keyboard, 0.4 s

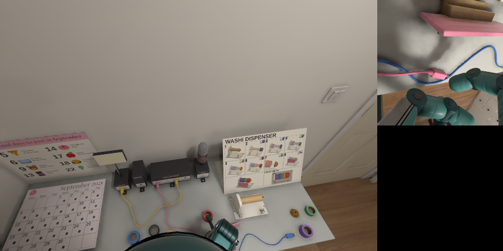R 167 881 128, 49 87 -8, 86 -49 -14, 31, tips 0 29 107, 18 11 136, -18 10 137. Base. Camera 913, 0 74 68, 100 0 0

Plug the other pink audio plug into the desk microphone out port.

> d1 f30 w1 k1 e3 l2 thumb 0 0 -2
